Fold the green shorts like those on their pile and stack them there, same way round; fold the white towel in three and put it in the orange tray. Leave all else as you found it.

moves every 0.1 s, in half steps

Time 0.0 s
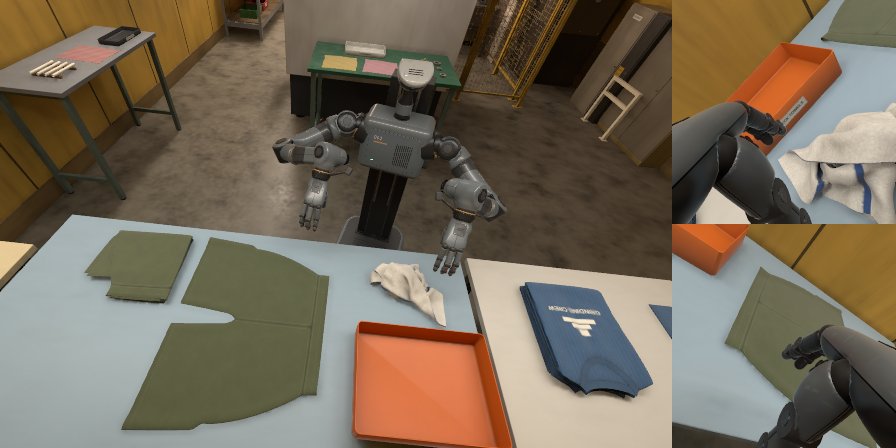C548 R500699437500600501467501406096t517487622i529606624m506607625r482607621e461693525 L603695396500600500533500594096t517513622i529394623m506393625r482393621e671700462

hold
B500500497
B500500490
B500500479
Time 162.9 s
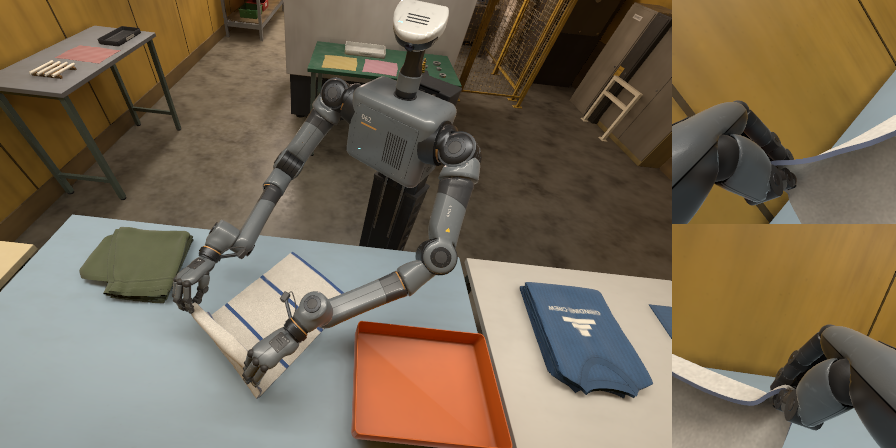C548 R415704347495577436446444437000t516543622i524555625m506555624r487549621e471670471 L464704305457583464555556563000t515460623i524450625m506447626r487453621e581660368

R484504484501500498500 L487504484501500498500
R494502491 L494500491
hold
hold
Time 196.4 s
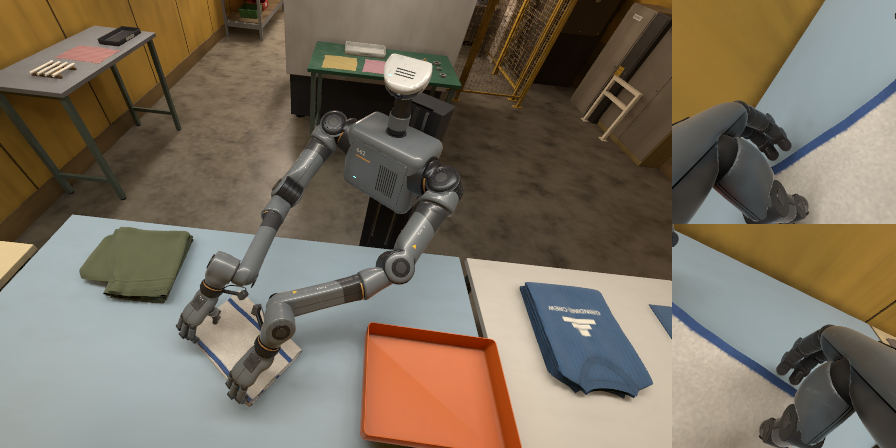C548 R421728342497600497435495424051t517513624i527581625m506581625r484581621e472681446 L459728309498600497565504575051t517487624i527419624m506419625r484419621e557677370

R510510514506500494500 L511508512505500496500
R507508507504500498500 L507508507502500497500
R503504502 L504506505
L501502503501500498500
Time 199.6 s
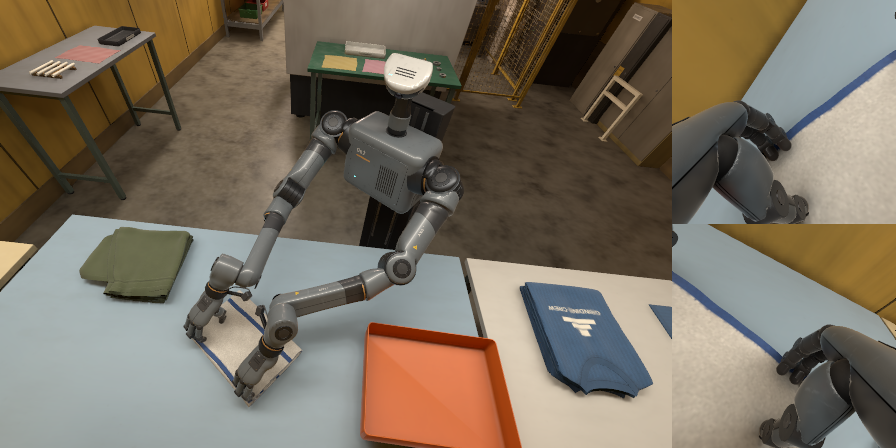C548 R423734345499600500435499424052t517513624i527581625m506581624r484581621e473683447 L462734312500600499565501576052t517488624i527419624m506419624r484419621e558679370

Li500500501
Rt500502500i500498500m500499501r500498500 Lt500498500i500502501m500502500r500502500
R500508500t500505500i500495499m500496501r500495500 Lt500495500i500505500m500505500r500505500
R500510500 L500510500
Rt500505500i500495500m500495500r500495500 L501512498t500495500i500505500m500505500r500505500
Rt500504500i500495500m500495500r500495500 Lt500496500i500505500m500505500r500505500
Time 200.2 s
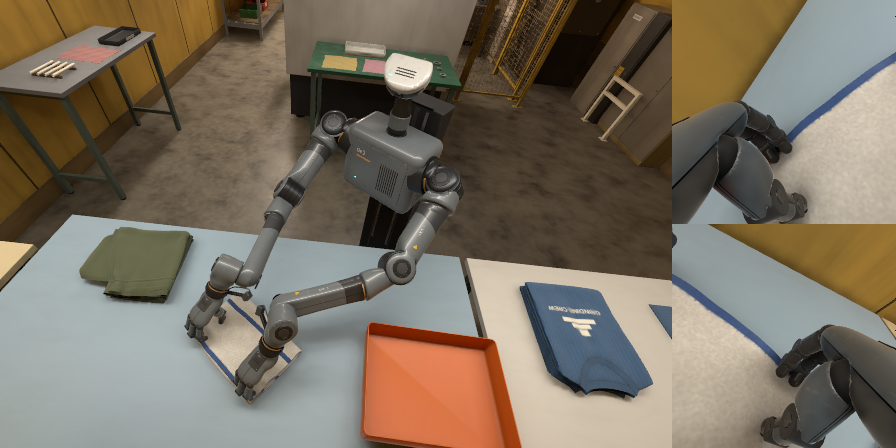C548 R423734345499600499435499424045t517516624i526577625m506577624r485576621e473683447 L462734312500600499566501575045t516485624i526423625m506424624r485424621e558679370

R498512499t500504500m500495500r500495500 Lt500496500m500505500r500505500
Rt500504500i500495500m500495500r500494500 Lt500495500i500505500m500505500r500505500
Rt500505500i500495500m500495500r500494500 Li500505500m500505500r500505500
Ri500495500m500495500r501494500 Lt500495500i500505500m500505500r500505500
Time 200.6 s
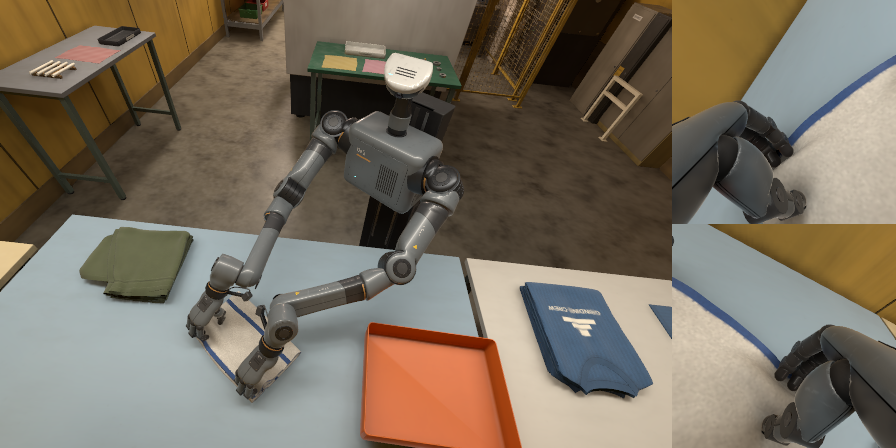C548 R423735345499600499435499424037t516518624i526572625m506571624r485569621e473683447 L462734312500600499566501575036t516482624i526428625m506430624r485430621e558679370

Rt501505500i500495500m500496500r501494500 L500512500t500494500i499505500m500504500r500505500
Rt501506500i500495500m500496500r501494500 Li499505500m500504500r500505500
Ri500495500m500496500r501494500 L501512498t501494500i499506500m500504501r500505500
Rt500506500i499495500m500496501r501494500 Lt501493500i499506500m500504501r500505500
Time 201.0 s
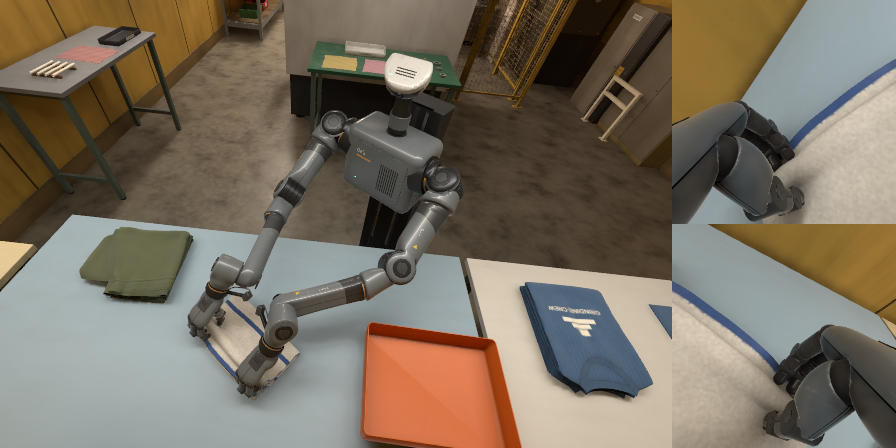C548 R423734345499600499435499424028t517521624i525567625m506566624r486562621e473683447 L462734312500600499566501575027t516478624i525433625m506434625r486436621e558679370

Rt500507500i499494500m500496501r501494499 Lt501493500i499506500m500505500r500505500
Rt500507500i499494500m500495500r501494499 Lt500493499i499507499m500506499r501506500
Rt501508499i499493499m500494499r501494500 Lt500492499i499507499m500506499r501506500
Rt501509499i499492499m500494499r500495500 Lt500496499i499507499m500506499r501506499
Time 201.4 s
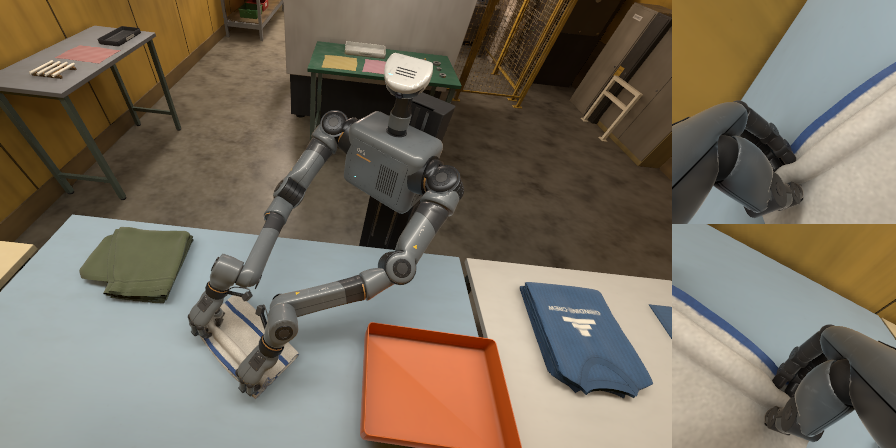C548 R423734345499600499435499424020t516525624i525562625m506561625r487555621e473683446 L462734312500600499566501575018t516474624i525439625m506439625r486442622e558679370

Rt501504499m500495500r500495500 Lm500505500r501506499
R497510501m500495500r501494500 Li499507500m500505500r501506500
Ri500498499m500494499 Lm500506499r500505500
R499512502m500493499 Li499508499m500501499r500506500
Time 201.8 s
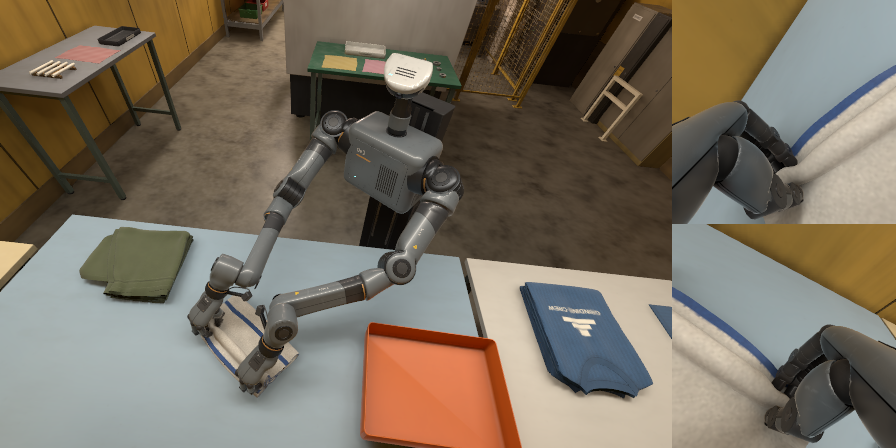C548 R423734345499600499435499424017t517525624i525559625m506557625r487550622e473683446 L461734312500600499566501575016t516476624i524443626m506443625r487448622e558679370

Ri500497499m500498499r500500499 Lt501489498i499508497m500503498r500503499
Rt501518496i499490497m500495497r500502499 Lt503474493i499516494m500508497r500502499
Rt503532489i499482493m500491495r500501499 Lt505461485i498522489m500512495
Rt505542481i498477489m500487493 Lt505458481i498525487m500513494
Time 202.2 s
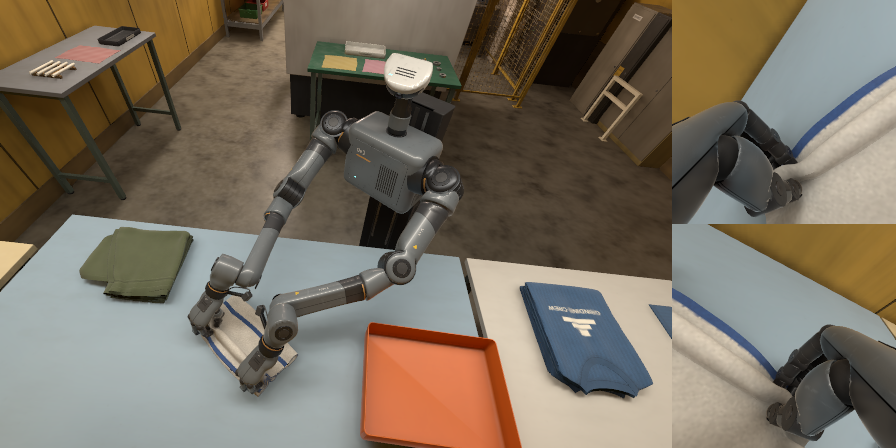C548 R423735345499600499435499424008t516532623i524555624m506556625r487550621e473683447 L462734312500600499566501575007t517469623i524446625m506445624r487450621e558679370

Ri498478490 Lt505461481i498525487m500512494r500502500
Rm500487494r500499500
Rr500498500 Li498526488
R497512501t506536482i498478489m500486493r500497500 Lt504462481m500513494
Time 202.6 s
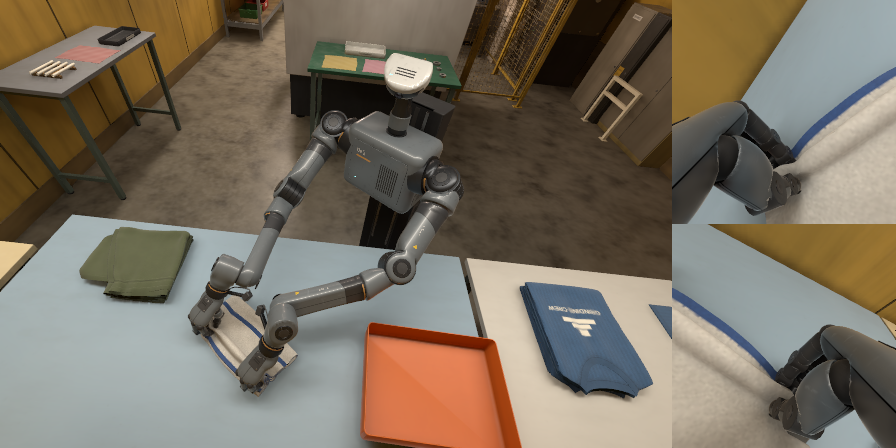C548 R423735345499600499435499424005t516534622i524554624m506556625r487550621e473683447 L462734312500600499566501575005t518468623i524446626m506446624r487451622e558679370

Ri498477489m500485493 L501514498i498527487
Lt505461481i498527487m500513494
Rt506537482 L501512498t505460481m500513494
Ri498477489m500485493
Lt505459480i498527486m500514493r500501499
Rt506538482
Rt506538481i498476488m500484492
Rt506539481
hold
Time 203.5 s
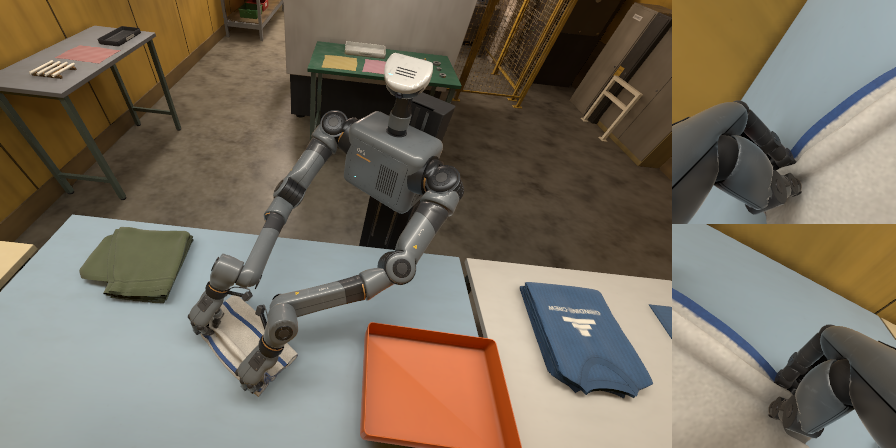C548 R423734345499600499435499424004t516533623i524553625m506555626r487549621e473683447 L462734312500600499566501575004t518468624i524448625m506447625r487451621e558679370

hold
Ri498476488m500484492
R497512501 L501514498
hold
Rt506540480
Ri498476488
hold
Rm500483492 L501512498
Ri498475488
hold
hold
Rt506541479m500483491
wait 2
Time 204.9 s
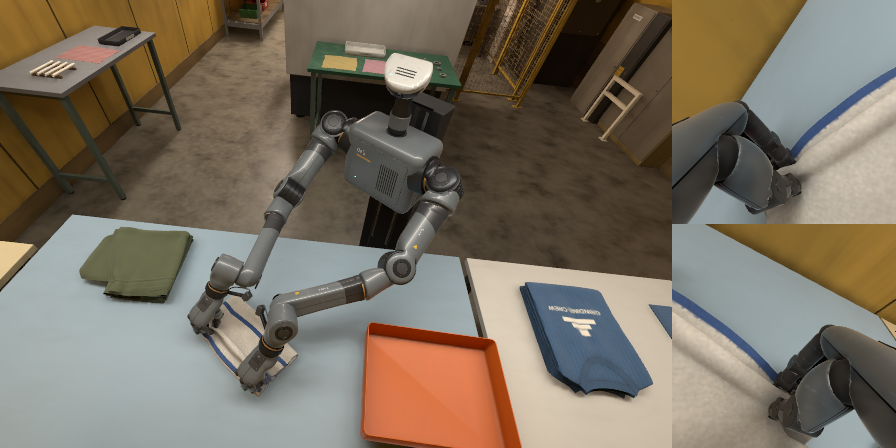C548 R423734345499600499435499424003t516533624i524552625m506554626r487549621e473683446 L462734312500600499566501575004t518468624i524448625m506447625r487452621e558679370

R498508503 L501506498
R499500504502500497500 L503500499
R499490504 L504488501
R500478507 L506476502
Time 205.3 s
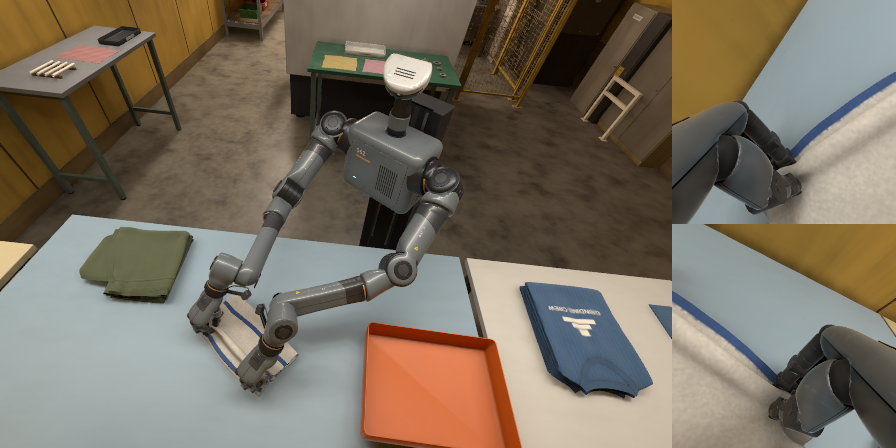C548 R423733345501600500435500424003t516533623i524552625m506554626r487549621e473683447 L462732312500600500566500576004t518468624i524448625m506447625r487452621e559679370

R503466509i498475487 L509466504
R507460512e483502515 L512460508503500499500
R509460516503502499500 L515460510
R512462518 L517462514
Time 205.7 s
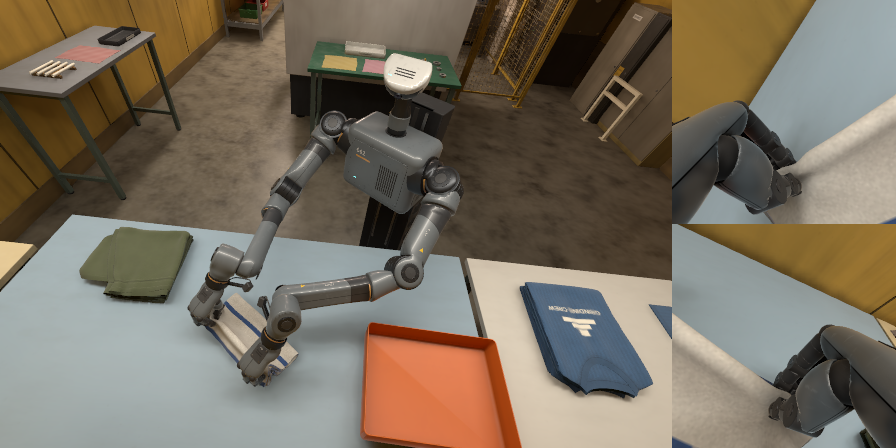C548 R425725348501600501434501425003t516533623i524551625m506554626r487549621e470684450 L464724314500600501566499576004t518468624i524448625m506448625r487452621e563679367

R514464519 L518464517498500499500
R516464523 L519464518
R518466524 L521464519
R516466523 L520466521
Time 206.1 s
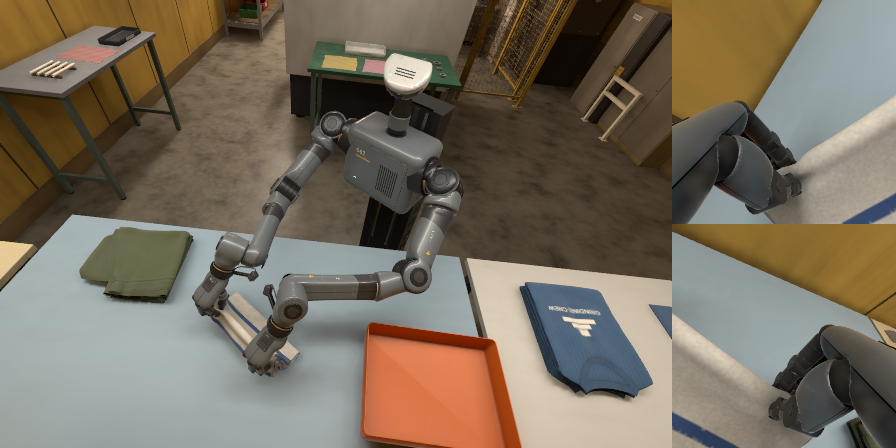C548 R429717352501600501434501425003t516533623i524551625m506554626r487549621e469687455 L468717319500600500565500576004t518468624i524448625m506447625r487452621e569680365

R518468524 L522470522
R519470525 L522470522
R518474524 L523474520
R516476523 L521476519
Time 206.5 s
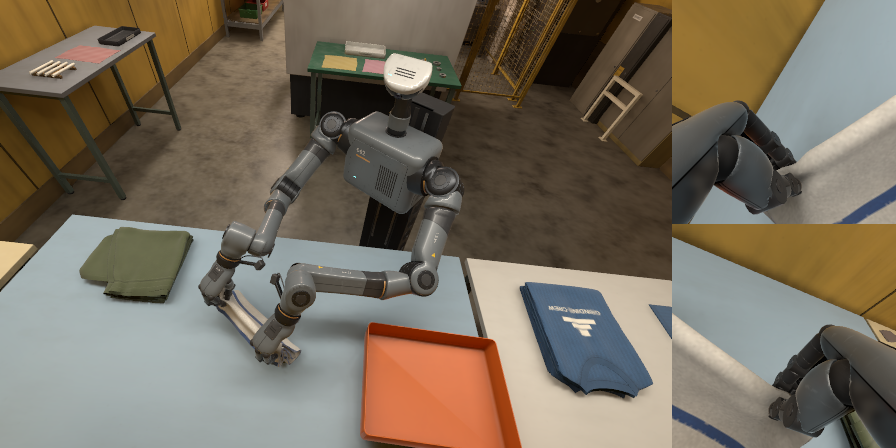C548 R434711357501600501434501425003t516533623i524551625m506554626r487549621e469690458 L472711324500600500565500576004t518468624i524448625m506447625r487452621e574682364

R512482518500500500500 L516482516
R508490513 L512488511
R503494507 Le507494493
hold
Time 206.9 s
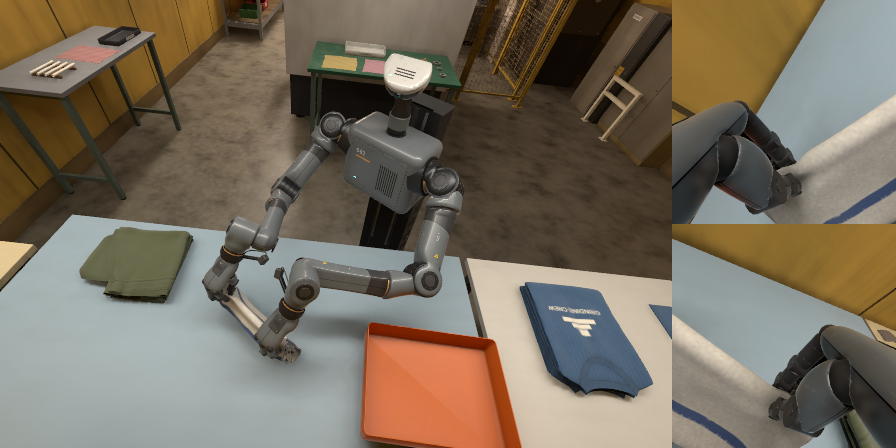C548 R435709360501600501434501425003t516533623i524551625m506554626r487549621e469692460 L474709326500600500566500576004t518468624i524448626m506447625r487452621e576682363

hold
hold
hold
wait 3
R503488502 L507490500
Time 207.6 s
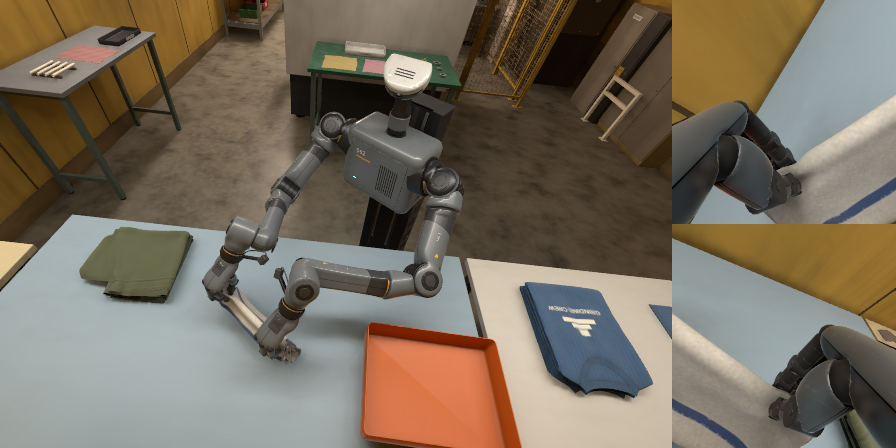C548 R436709360501600501434501425003t516533623i524551625m506554626r487549621e469692460 L474709326500600501566499576004t518468624i524448626m506447625r487452621e576682363

R511478505 L515480503
R520466506 L524468504
R529458507 L530458506
R535450505499498502500 L537450506
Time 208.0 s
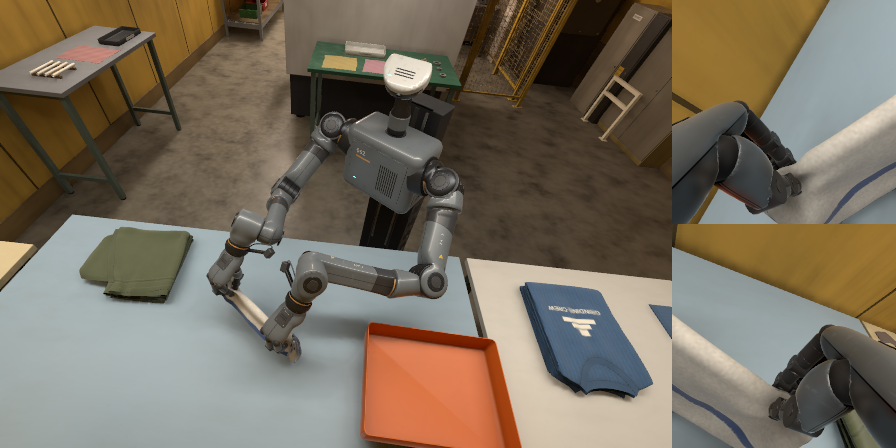C548 R441702361501600500434501425003t516533623i524551625m506554626r487549621e469692459 L479702327500600500565500576004t518468624i524448626m506447625r487452621e580681362

R541448504e498490492 L544448503
R548450501 L548450501
R552454499 L550454497
R555456496 L555456494
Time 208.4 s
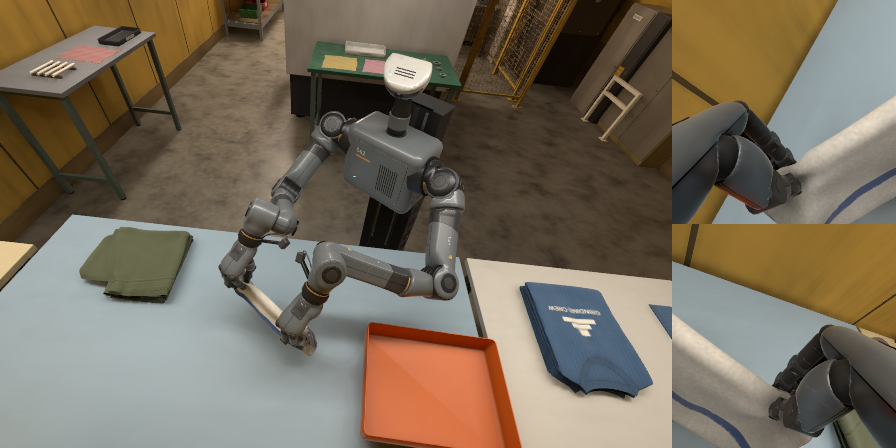C548 R451692361500600500435500424003t516533623i524551625m506554626r487549621e470690457 L489692327500600500565500576004t518468624i524448626m506447625r487452621e586680360

R559458491 L559460491
R562462491e497478479 L563462489
R562466491e491474482 L563466489
R560468490e489470481 L563468489
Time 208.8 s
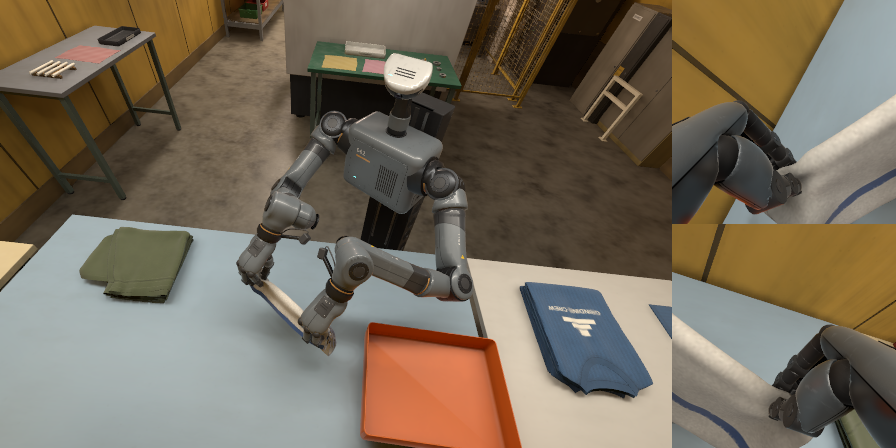C548 R464684358500600500435500424003t516533623i524551625m506554626r487549621e470686452 L503684325500600500565500576004t518468624i524448626m506447625r487452621e596679359

R561472488e495472479 L561472488
R557478487e496472481 L558476486
R549482487e495472482 L551480486
R536488490e498480484 L538488490
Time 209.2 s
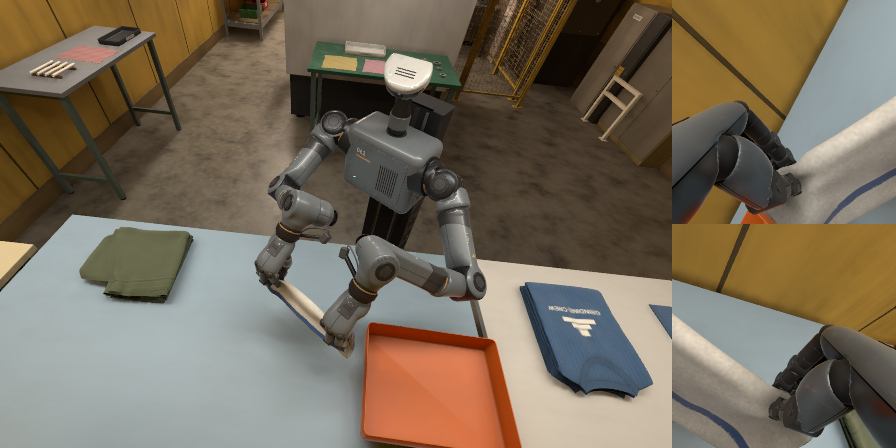C548 R476679356500600500435500424003t516533623i524551625m506554626r487549621e469680448 L515679322500600500565500576004t518468624i524448626m506447625r487452621e605678359

R523492494 L526492493
R511496498 L512496496
R503498499
hold
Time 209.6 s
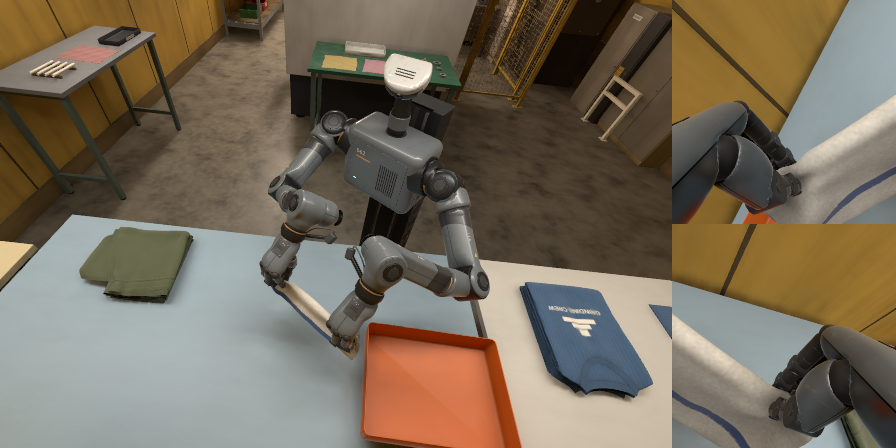C548 R478678355500600500435500424003t516533623i524551625m506554626r487549621e470679446 L517679322500600500565499576004t518468624i524448626m506447625r487452621e607677359

hold
hold
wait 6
B500500503
B500500511
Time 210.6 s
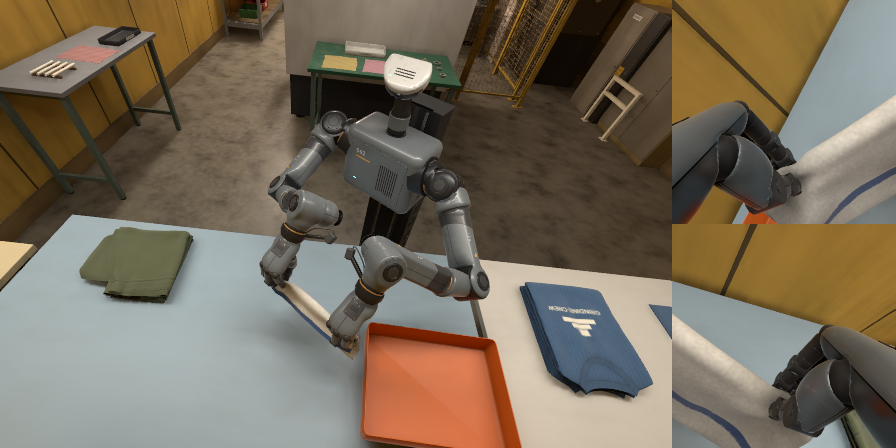C548 R479678355500600500435500424003t516533623i524551625m506554626r487549621e470679446 L517679322500600500565499576004t518468624i524448626m506447625r487452621e607677359

B500500525
R503500499 L506498499 B500500539
B500500551
R506500499 L507500497 B500500560
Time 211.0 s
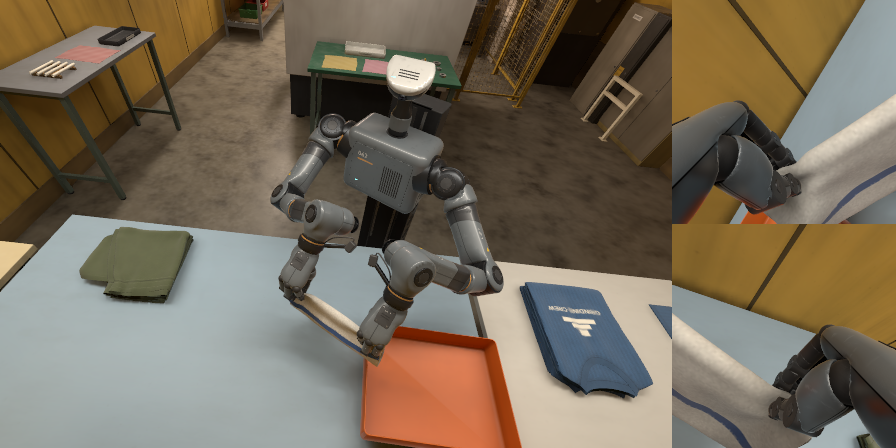C548 R494679345500600500445500417003t516533623i524551625m506554626r487548621e473679436 L537678316501600500555499583004t517468624i524448626m506447625r487452621e619677364

B500500568
R502498501 B500500572
L502498501 B500500575
B500500575
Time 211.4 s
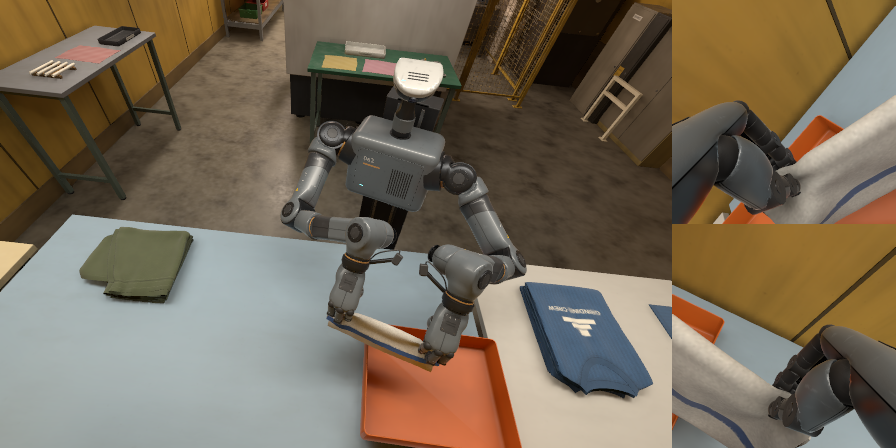C548 R525679332500600500464500407003t516533623i524551625m506554626r487548621e484678417 L572679314500600501536499593004t516468623i524448625m506447625r487452621e642677378

Lt506459480 B500500573
Rt506541479 B500500568
B500500560
B500500550
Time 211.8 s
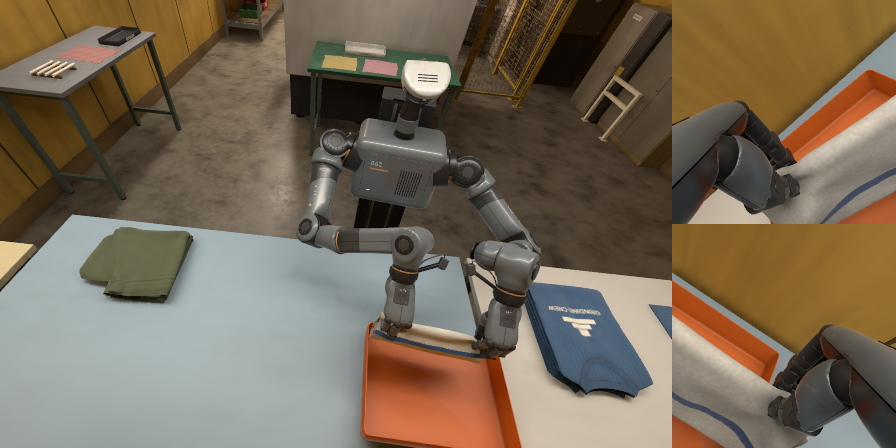C548 R554678326500600500483500401002t517534624i524552625m506553626r487548621e498678401 L604679318500600501517499599004t516468623i524448625m506447625r487452621e660677395

B500500538
R496500499 L497500501 B500500526
L496500499 B500500512
R493500500 L494500498
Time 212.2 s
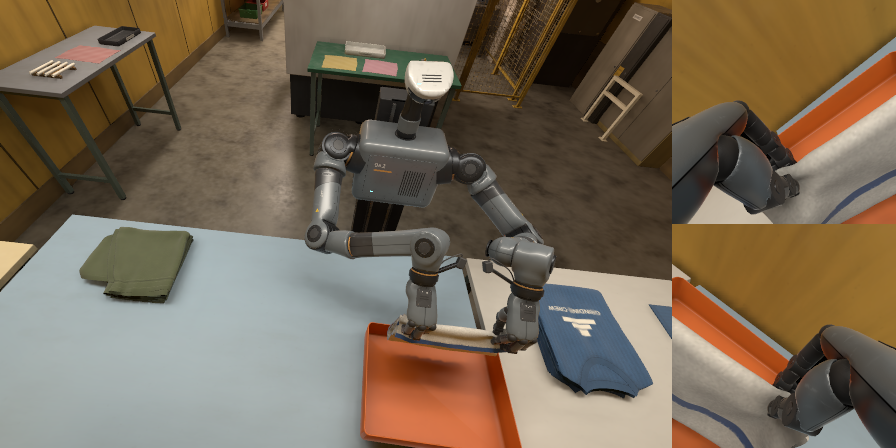C548 R564679326500600500490500400002t517534624i524552625m506553626r487548621e505678395 L615679321500600501510499599004t515468623i524448625m506447625r487452621e667677404

L496498499
hold
hold
hold
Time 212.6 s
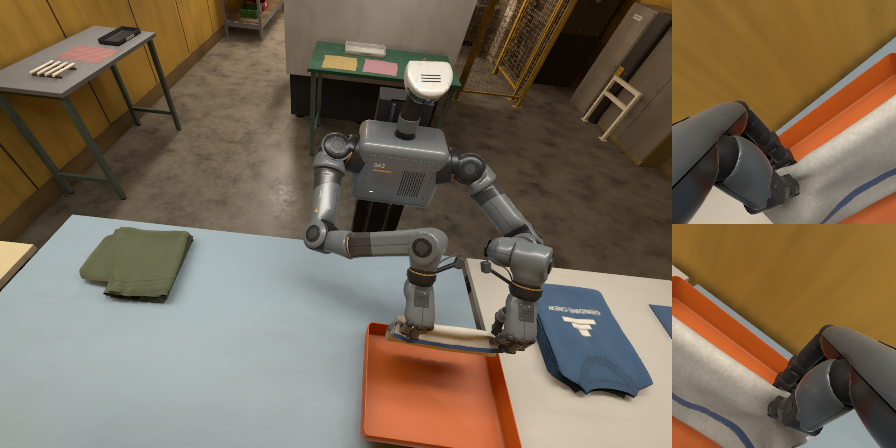C548 R563679326500600500490500401002t517534624i524552625m506553626r487548621e504679395 L614678321500600501510499599004t515468623i524448625m506447625r487452621e666677403

L500500500
hold
R499502502 L499502502
R501508503 L501506503
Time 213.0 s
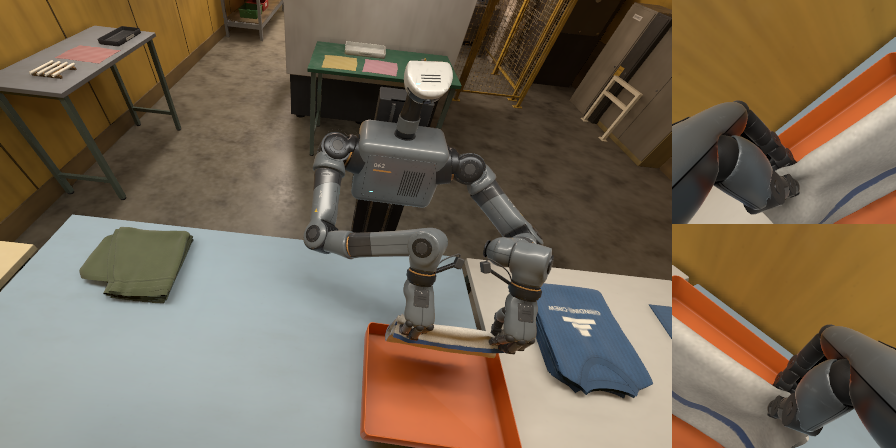C548 R563679326500600500490500401002t517534624i524552625m506553626r487548621e504679396 L613679321500600501511499599004t515468623i524448625m506447625r487452621e666678403

R502514504 L502514504
R504522505 L504524505
R504530505 L504532505
R504536505 L505536503
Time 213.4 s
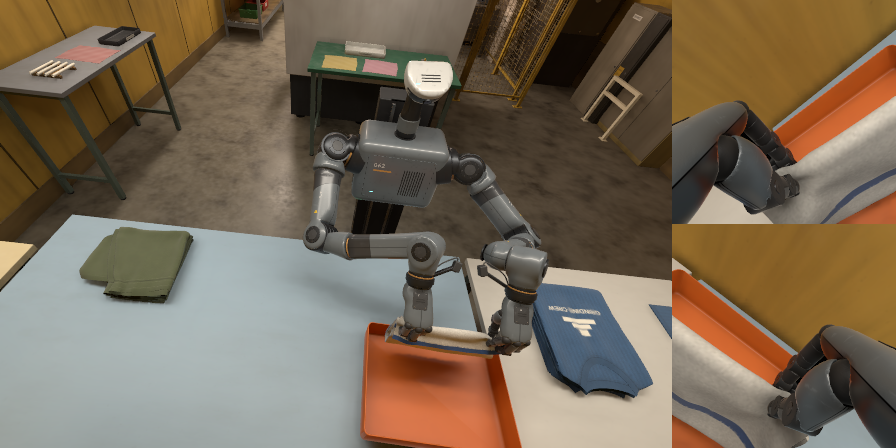C548 R564685327500600500490500401002t517534624i524552625m506553626r487548621e504681397 L614685322500600501511499599004t515468623i524448625m506447625r487452621e667680406

R502540504 L505540503
R501542503 L502542504
R502542501 L502542501497500501500
R500542500 L501542498
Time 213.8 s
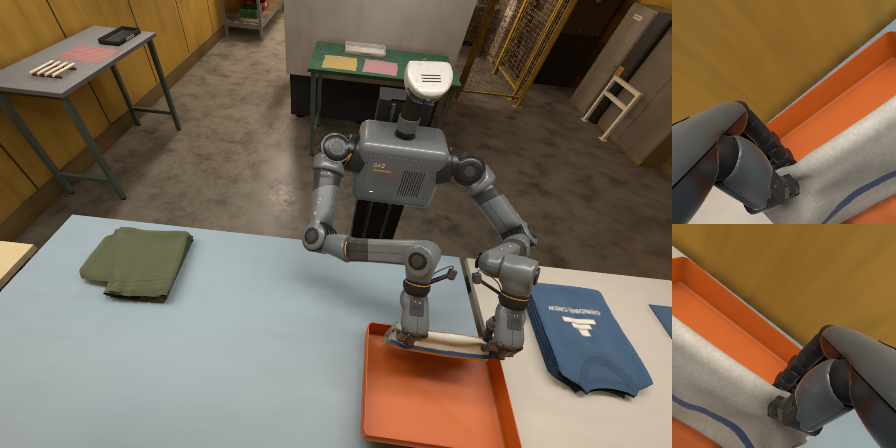C548 R564694327500600500490500401002t517534624i524552625m506553626r487548621e503686400 L615694322500600500511500599004t515468623i524448625m506447625r487452621e668683410

R499542497500500500500 L501542498500500500500
R498540496 L499540497
R497538493 L500540493
R497536486 L497536486
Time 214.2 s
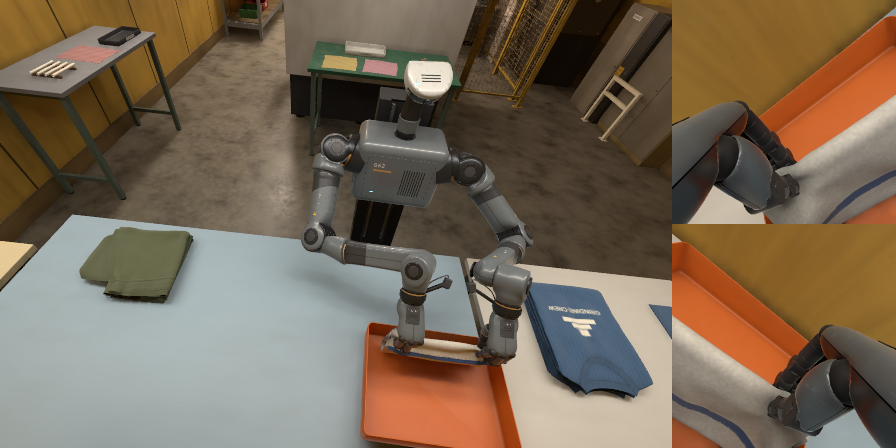C548 R564703326500600500490500401002t517534624i524552625m506553626r487548621e502689403 L615703321500600500511500599004t515468623i524448625m506447625r487452621e668686413

R497534479 L497534479
R496532473 L499530473
R497530469 L497530469
R497528469 L497528469
